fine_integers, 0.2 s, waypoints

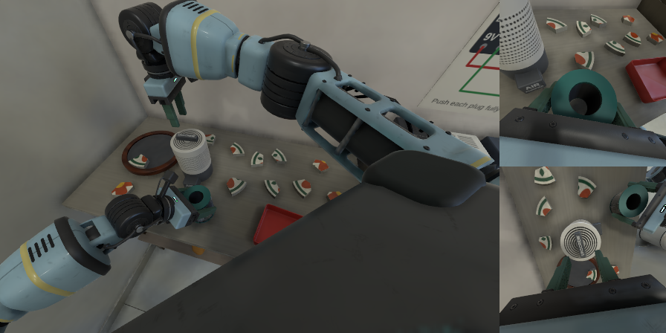R 643 -85 1022, -1 0 -100, -79 61 0, 45. L 474 -53 836, 21 -72 -67, -96 -27 -1, 82. Base. Head -30 51. Camera 159 -38 1350, 54 -31 -78, -50 -87 0
64286,-8530,102162,13850,-28117,-3,4538,47360,-5308,83643,19786,-15154,8977,8207,0,0,0,-5212,8943

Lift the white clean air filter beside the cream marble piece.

64258,-8495,102235,13973,-28103,-79,4579,45182,-9349,83643,20975,-13988,9503,7209,46,77,-3,-5199,8937
